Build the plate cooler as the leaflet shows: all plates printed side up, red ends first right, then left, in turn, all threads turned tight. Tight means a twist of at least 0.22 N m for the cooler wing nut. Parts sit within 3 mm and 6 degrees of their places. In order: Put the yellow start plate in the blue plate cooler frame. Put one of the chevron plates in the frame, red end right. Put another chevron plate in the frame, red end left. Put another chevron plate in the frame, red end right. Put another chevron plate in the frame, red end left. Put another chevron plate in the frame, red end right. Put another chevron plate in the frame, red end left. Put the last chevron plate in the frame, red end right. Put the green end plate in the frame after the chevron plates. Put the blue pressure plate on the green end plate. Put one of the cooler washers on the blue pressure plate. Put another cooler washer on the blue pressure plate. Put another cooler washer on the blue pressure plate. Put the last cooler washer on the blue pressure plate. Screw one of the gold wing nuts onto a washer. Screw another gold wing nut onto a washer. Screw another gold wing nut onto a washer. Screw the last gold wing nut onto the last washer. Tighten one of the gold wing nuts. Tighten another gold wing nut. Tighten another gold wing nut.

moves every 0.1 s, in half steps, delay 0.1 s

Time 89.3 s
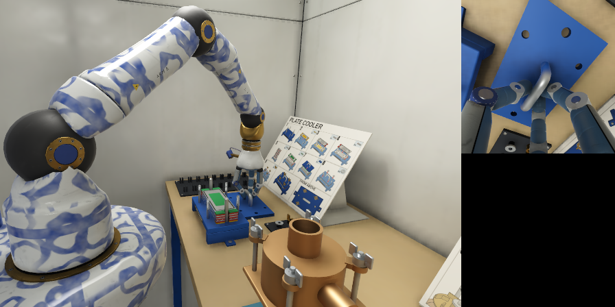C514 R517581450499600500595501530006t500483647i506505649m493505648e479470397

Rt500523487i471483474m528483475
R499490498i473484476m527484477
R499474498
R500450500
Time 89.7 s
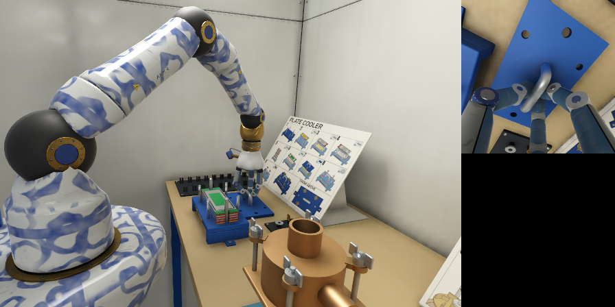C514 R516581450499600499595501530001t500486646i505503646m494503646e479470397

R500420500
R500402500
R498384499
R493390490
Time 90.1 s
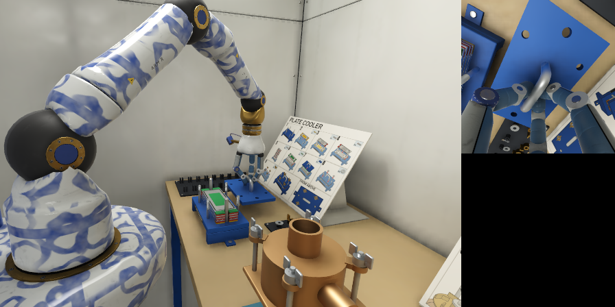C514 R517566450500600500595500530001t500486646i505503646m494503646e476464393

R483408478
R470438461
R454464443e470454450
R443484427498498501500
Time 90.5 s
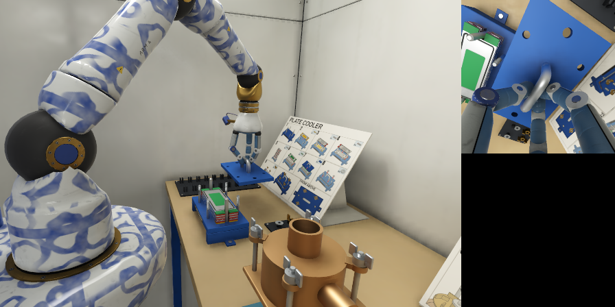C514 R512551445500600500595500530001t500486646i505503646m495503646e470454386

R436492419
R437492423501498502500
R443492429501498502500
R456492442
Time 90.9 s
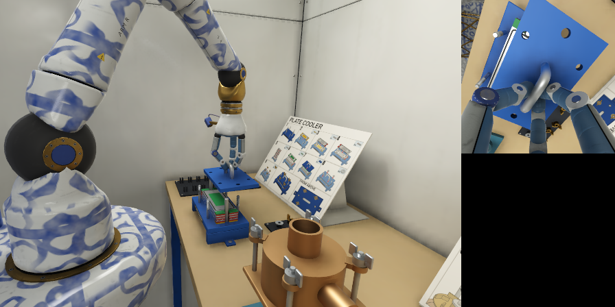C514 R499551429500600501595500531001t500486646i505503646m495503646e461445374

R472490462
R485490479
hold
R498490499498498501500
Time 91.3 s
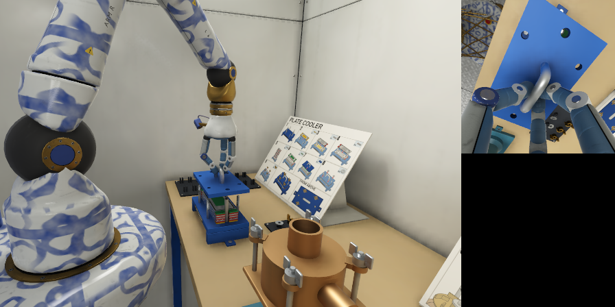C514 R494551422500600501595500532001t500486646i505503646m495503646e455441367

hold
hold
R499494498499500502500
R500496500497502503500
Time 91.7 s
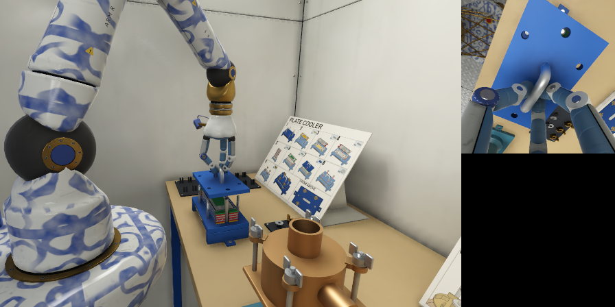C514 R494551422500600500595500532001t500486646i505503646m495503646e455441367

R500500500497502503500
R500502500497500503500
R499506498
R499510498
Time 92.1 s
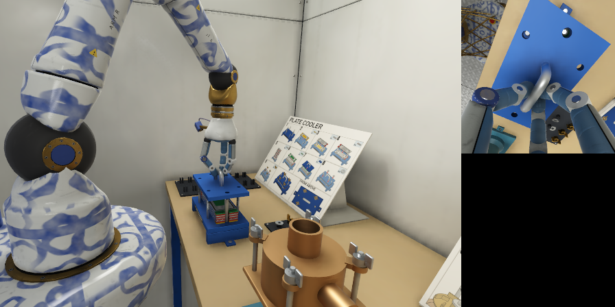C514 R494554422498600497595503532001t500486646i505503646m495503646e457442369

R499514498
R499514498
R499516498
R499518498
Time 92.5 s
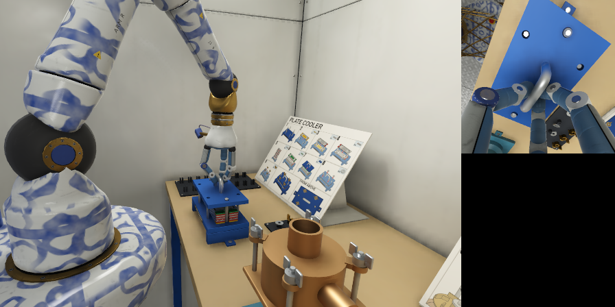C514 R494559422497600497595503532001t500486646i505503646m495503646e459443371

R500514500
R500506500
R499498498
hold
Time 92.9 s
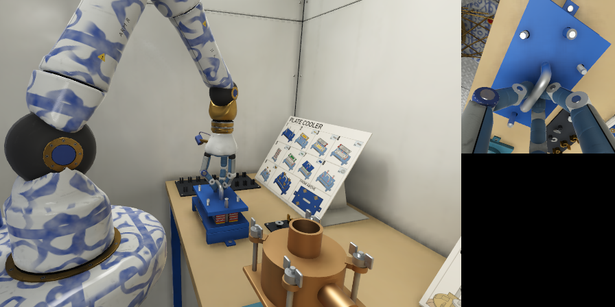C514 R494563422497600497595503532001t500486646i505503646m495503646e461445374

hold
R499500498t500519489i476486480m523487481
Rt500509495i490494491m509494491
Rt500496500i508505499m493504499
Rt500491501i514509501m486508501
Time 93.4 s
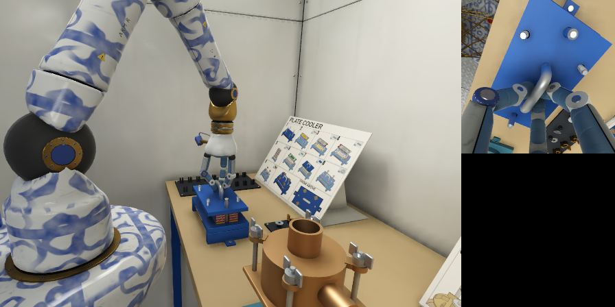C514 R494563422498600497595503532001t500487645i505502646m495503645e462445374

Rt500491502
Ri510505502m490505502
Rt500498501m496502501
Ri501500500
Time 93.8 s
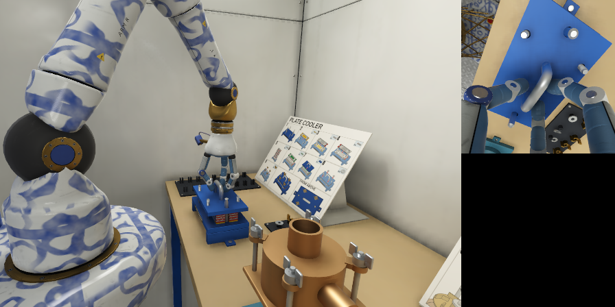C514 R494563421497600497595503532026t500478647i518511647m482511646e462445374

R498494501t500501499
R498484501
R500470500t500501500
R502454499
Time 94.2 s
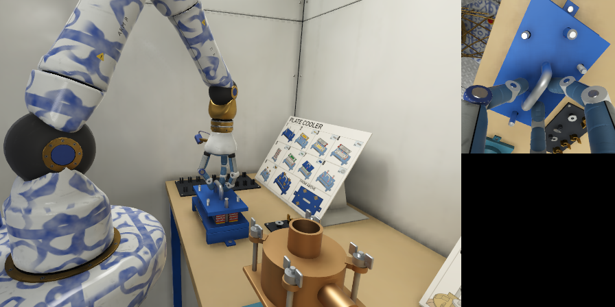C514 R494562422497600497595503532028t500478646i519511647m481511647e461444373

R500452500
R500462500
R500476500
hold
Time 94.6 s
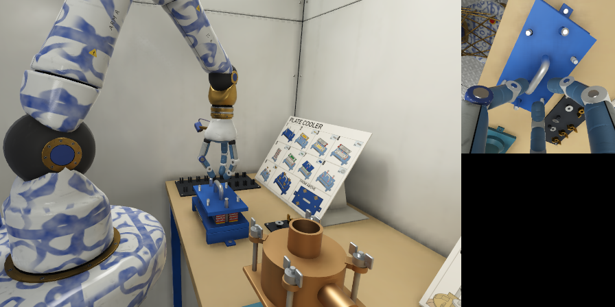C514 R494553422498600498595503532028t500478647i519511647m481511647e457442369

hold
hold
Rt500497501i503502501m498501501
Rt500482505i515509505m485508505
Rt500465505i534520505m467519505
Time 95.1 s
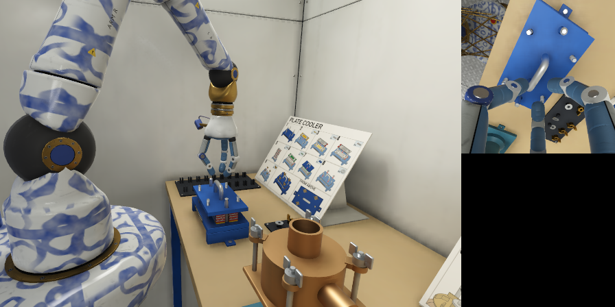C514 R494552422497600497595503532028t500478647i519511647m480511647e457442369

Rt500449500i543525500m459524501
Rt500459496i538522495m462522495
Rt500475495m476514494
Rt500488496
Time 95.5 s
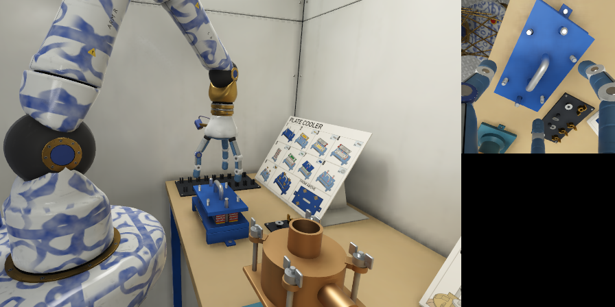C514 R494552422497600497595503532123t500429650i560535650m441534651e457442369

hold
hold
Rt500501500m500500499
R506498498t500510500i495497500m505497500
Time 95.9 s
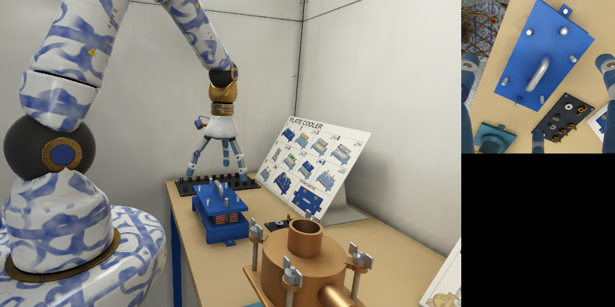C514 R494552422497600497595503532142t500417647i570541647m429541647e457442369

R512496498t500513500i490494500m510494500
R524494495t500511500i490494500m511494500
R534494494t500508500i491495500m510494500
R546498493t500506500i491495500m510494500
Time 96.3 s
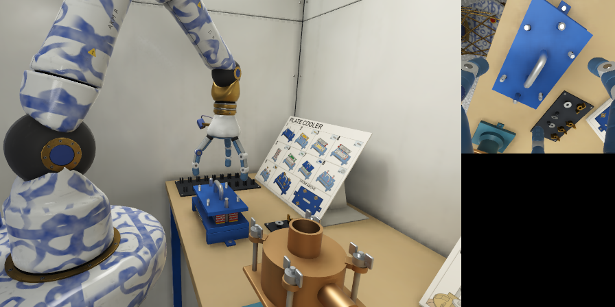C514 R496551421497600497595503532125t500429647i561535647m439535647e458442369

R553502490502500499500t500505500i490495500m510494500
R553508490t500505500i491495500m510494500
R553516488t500507500i491494500m510494500
R551522489501500498500t500508500i490494500m510494500
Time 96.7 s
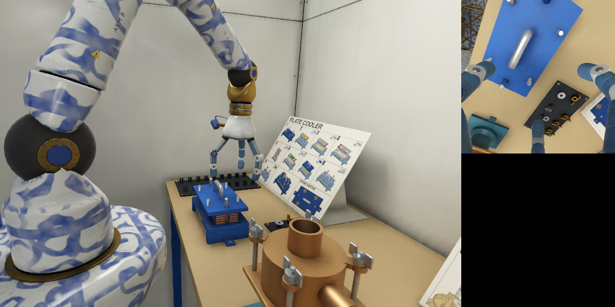C514 R507551419497600498595503532104t500436647i551530647m450528647e463444370

R550526491t500508500i490494500m510494498
R546530493t500508499i490494496m510494493
R544534493t500508500i490494492m511494490
R541536492501500498500t500509500i490494488m511494488
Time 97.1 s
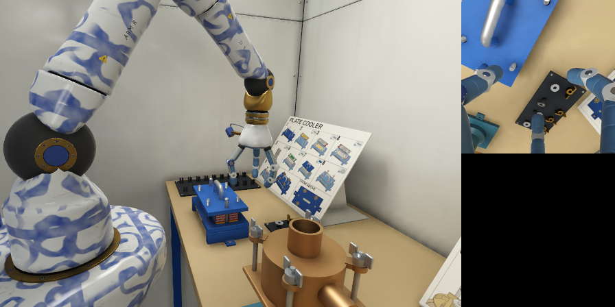C514 R517557417498600499595503532079t500446647i539523646m463521644e470448372

R541538492t500510497i490494489m510495492
R538540493t500512492i490495493m509495496
R536544493t500512489i491495497m507496499
R536544493t500512489i495497499
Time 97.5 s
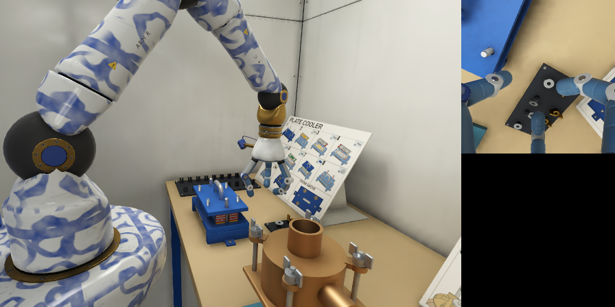C514 R526565416498600499595502532050t500459644i526515633m475514633e477453375

R531544493501500498500t500510493i496498500
R527540494t500508497
R522536496t500506499
R516534497t500502501
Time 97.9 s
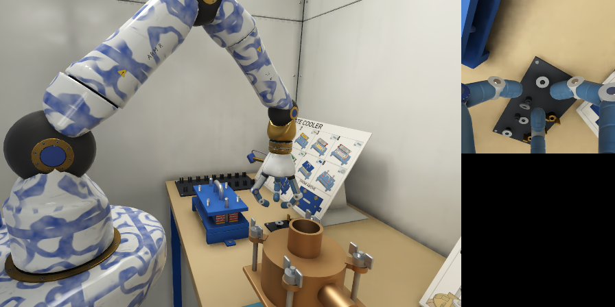C514 R533575414499600499595501532034t500472633i520512633m480512633e484459377

R510532499t500496501i495497497m505497497
R504520499t500502500i500499500m500500499
R500508500t500503499i501500500m499500500
hold
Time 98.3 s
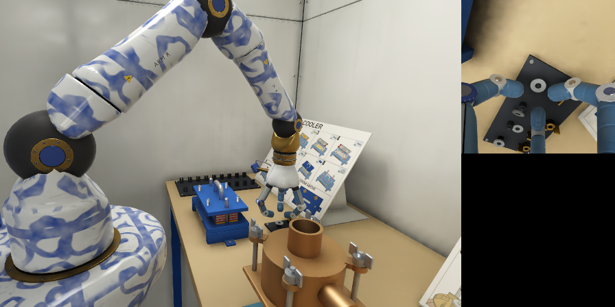C514 R535581414499600500595501532029t500473634i518510631m482510631e488463378

hold
R500506500
R500514500
R500524500
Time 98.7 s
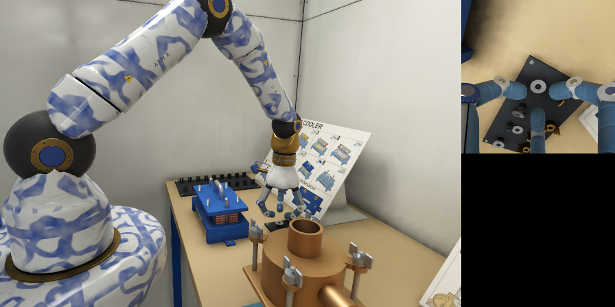C514 R535582414499600500595501532030t500477633i520511632m480511632e488463379

R500528500
R499522498
R499514498
hold
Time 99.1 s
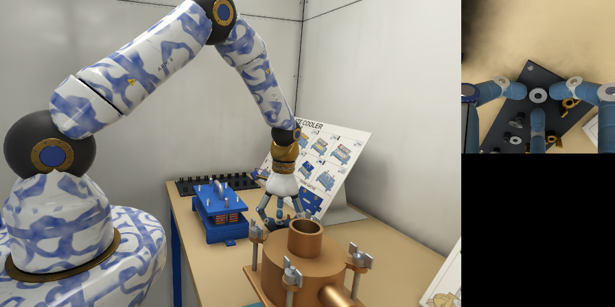C514 R535587414499600500595501532030t500477633i520511632m480511632e490466380

hold
hold
Rt500503500i498499500m502499500
Rt500505500i496498500m504498500
Ri496498500m504498500
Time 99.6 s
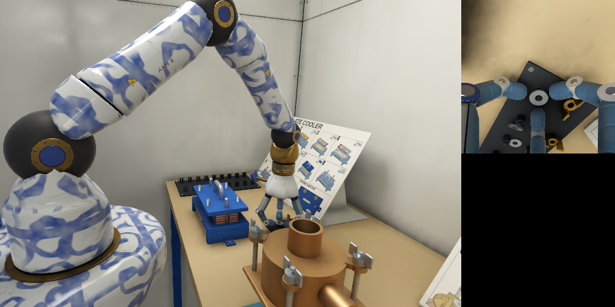C514 R535588414500600500595501532029t500477633i520511632m480511632e490466380

Rt500504500i496498500m504498500
Rt500504500i496498500m504498500
Ri496498500m504498500
Rt500504500i496498500m504498500
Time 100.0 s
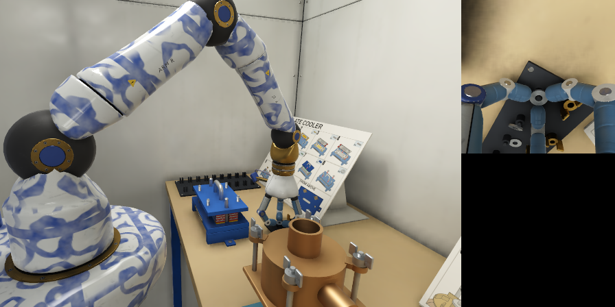C514 R535588414500600500595501532018t500483633i515509633m485509632e490466380

Rt500500499i499499499m501500499
Rt500502498i496498497m504498497
Ri495497496m505497496
R500500500
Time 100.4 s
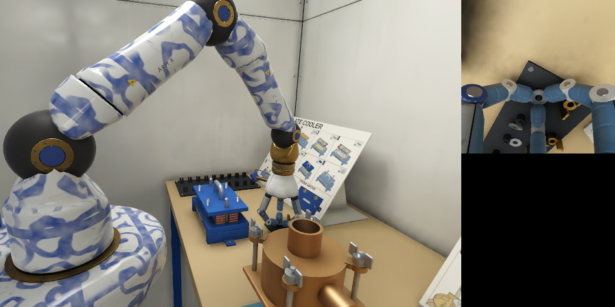C514 R535588414500600500595501532016t500484632i514508633m486508633e490466380

R500494500
R497482503
R484450509i496498497
R468424518
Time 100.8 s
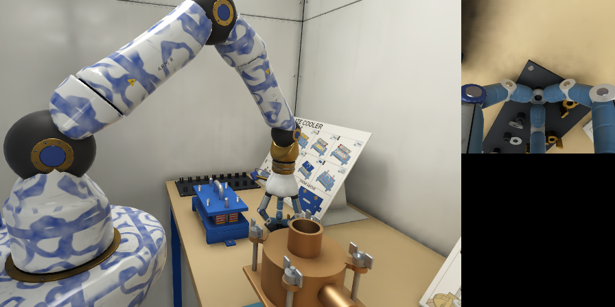C514 R535586414500600500595501532016t500484632i514508632m486508632e489465380

R445426533
R424442546
R412450556
R405450558
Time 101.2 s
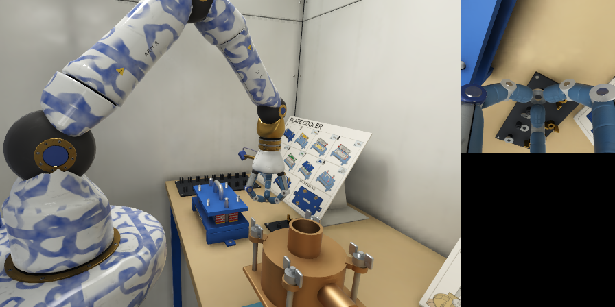C514 R524572421500600500595500532016t500484632i514507632m486507632e478456379

R404454556
R413462551
R435480540
R454500528
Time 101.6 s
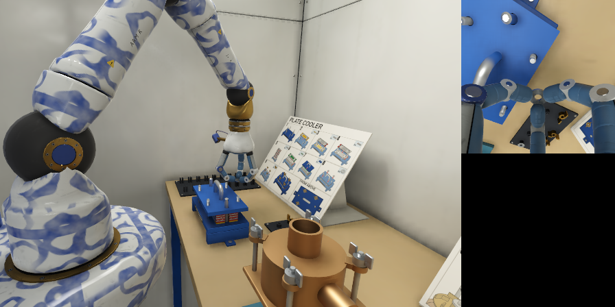C514 R504562432500600500595500532015t500484632i514507632m486507632e466450381

R475512514
R491514505
R500510500
hold
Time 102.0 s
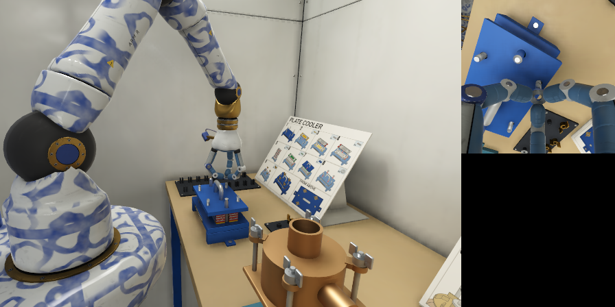C514 R498563436500600499595501532015t500484632i514507632m486507632e464450383

R500500500
hold
hold
R500502500501500502500
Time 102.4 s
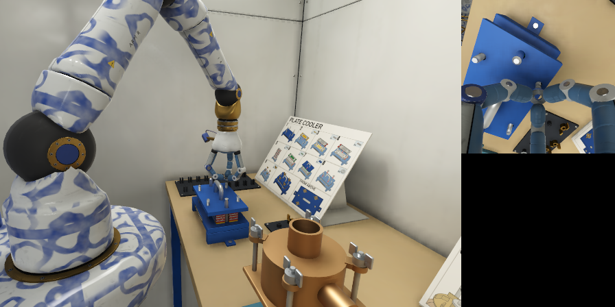C514 R498564436500600499595501532015t500484632i514507632m487507632e464450383

R500504500
R500506500501500502500
R500508500501500502500
R501512498
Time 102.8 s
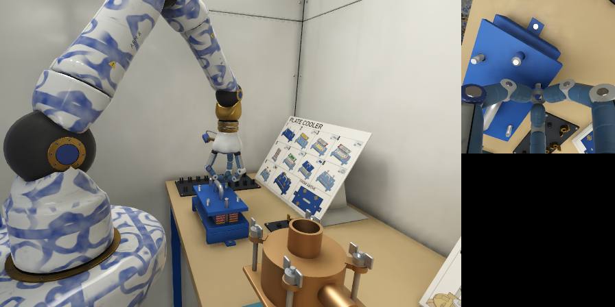C514 R498565436498600500595502532015t500484632i514507632m487507632e465451383

R501514498
R500516500
R500518500
R500516500
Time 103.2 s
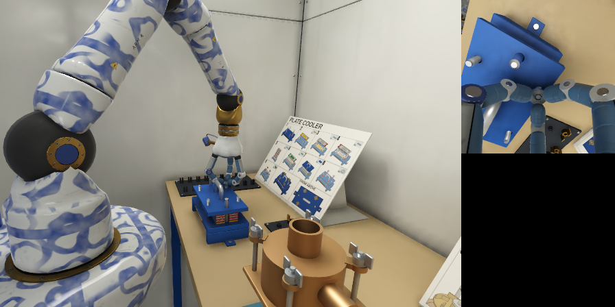C514 R498568436498600500595502532015t500484633i514507632m487507632e466452384

R500512500
R500508500
hold
hold
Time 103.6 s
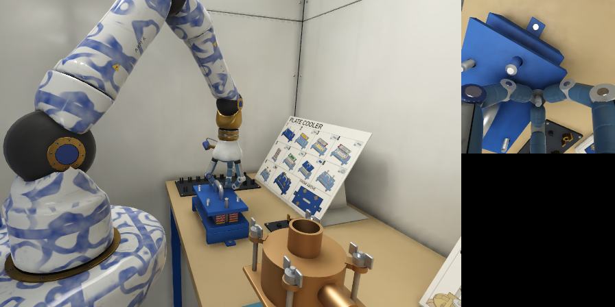C514 R498571436498600500595502532015t500484633i514508632m487507632e467453385

hold
Rt500502499i498499499m502499499
Rt500501500i499500500m500499500
Rt500499500i501500500m499500500
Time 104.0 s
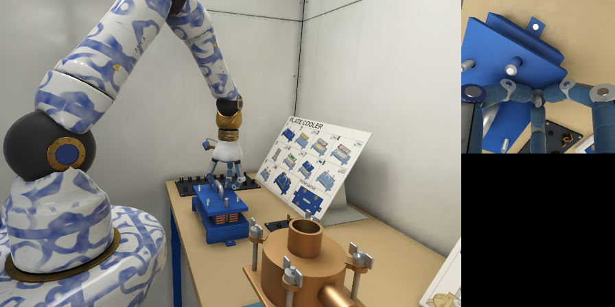C514 R498571436498600500595502532015t500484633i514508632m487507632e467453385

Rt500498500i502501500m498501500
Rt500497500i503501500m498502500
Rt500494500i505503500m494504500
hold
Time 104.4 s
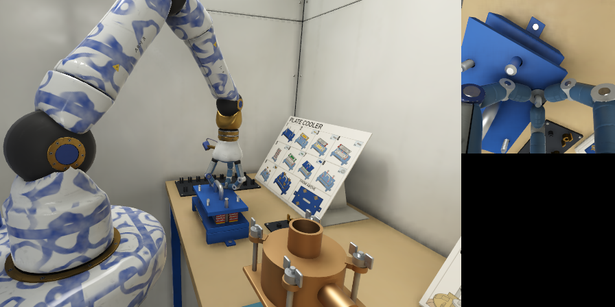C514 R498571436498600500595502532019t500482633i515508632m485508632e467453385

hold
Ri502502501
hold
R500498500
hold
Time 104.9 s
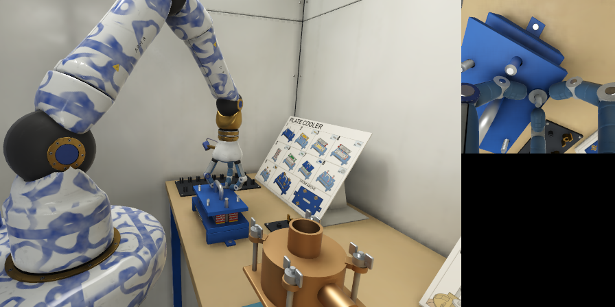C514 R498571436498600500595502532030t500477633i520511633m480511632e467453385

R503480497
R506450492
R518440478
R535452456
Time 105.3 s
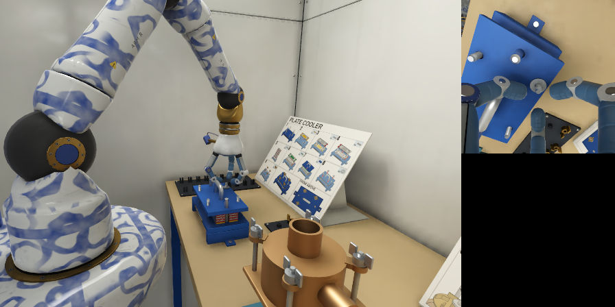C514 R499564435498600500595502532030t500477633i520512633m480511632e466451383

R556478435
R571498416
R580512405
R583520400
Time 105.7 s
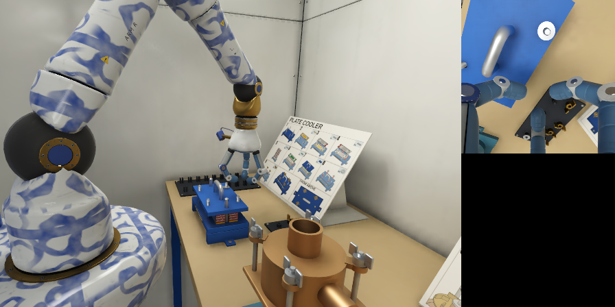C514 R512560420498600500595502532030t500477633i520512633m480511632e467448375

R583526402499500498500
R583532402
R581538402
R580544405e557528468
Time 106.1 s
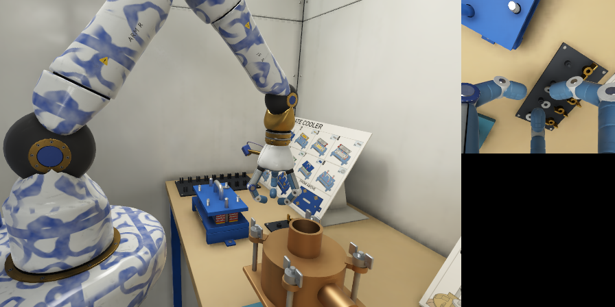C514 R529566399498600501595502532030t500477633i520512633m480511632e476450368

R574544411e557530466
R566542420499500496500e550532470
R551540439
R532542461
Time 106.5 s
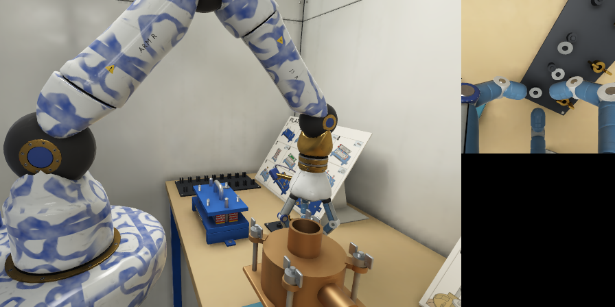C514 R544576381499600500595501532030t500477633i520512633m480511632e488456362

R519532480
R508516491
hold
hold
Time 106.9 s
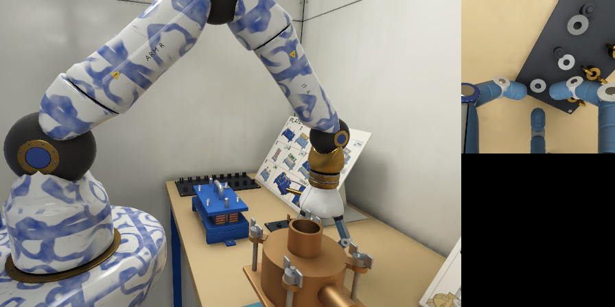C514 R548581377499600500595501532030t500477633i520512633m480511632e493461360

hold
hold
R500506500
R500514500
R501524502
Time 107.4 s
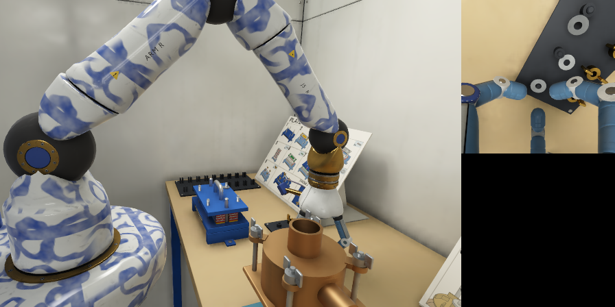C514 R548582377500600500595500532030t500477633i520512633m480511632e493461360

R498526501
R498522501
R500514500
hold
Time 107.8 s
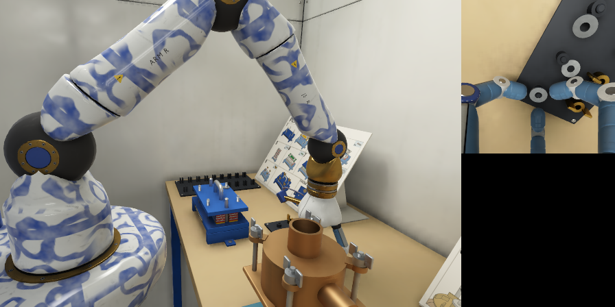C514 R548587377499600500595500532030t500477633i520512633m480511632e496463361

R500502500
hold
hold
Rt500506500i495497500m504498501
hold
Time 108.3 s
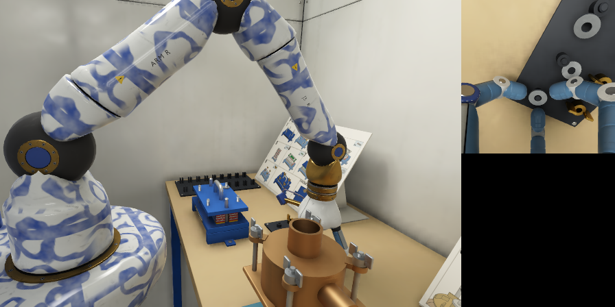C514 R548588377500600500595500532030t500477633i520512633m480511632e496464361

Rm504498500
Rt500504500i495497500m505497500
Rt500503500i495497500m505497500
Rt500503500i495497500m505497500
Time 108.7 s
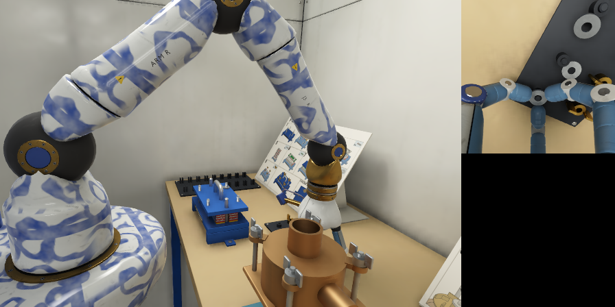C514 R548588377500600500595500532017t500484633i514508633m485509633e496464361

Rt500500499i498499499m502499499
Rt500502498i496498496m504498496
Rt500502497i495497495m505497495
Rt500503498
